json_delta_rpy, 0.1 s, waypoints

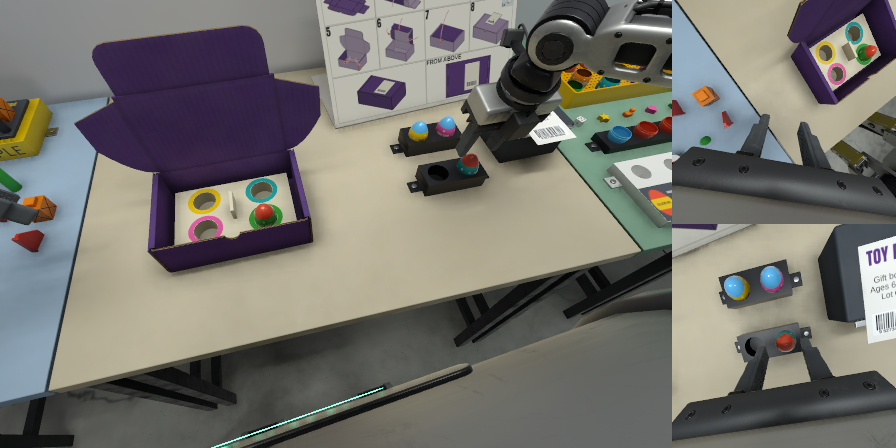R 425 -366 86, 21 -2 -98, -6 -100 0, 46. L 447 286 151, 12 -35 -93, -76 -63 14, 40. Base. Head -17 57. Camera 106 -21 477, 52 -16 -84, -30 -96 0

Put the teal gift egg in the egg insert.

{"right": {"position": {"x": -0.1, "y": 0.3, "z": -25.4}, "rotation": {"roll": 0.0, "pitch": 0.3, "yaw": 0.5}}, "left": {"position": {"x": -0.3, "y": -0.4, "z": 0.4}, "rotation": {"roll": 0.2, "pitch": -0.2, "yaw": 0.7}}, "head": {"pan": 0.7, "tilt": -0.5}}
